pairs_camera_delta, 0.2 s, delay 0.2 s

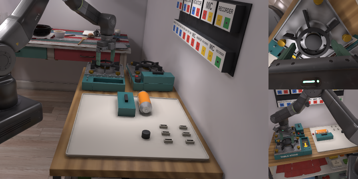R -163 -160 1436, -10 92 38, 57 -26 78, 108. Base. Camera 532, 10 -92 -39

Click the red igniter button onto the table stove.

position x=+31 y=-12 z=-38 rotation rx=-0.6 ry=+6.0 rz=+2.5 grip=-40
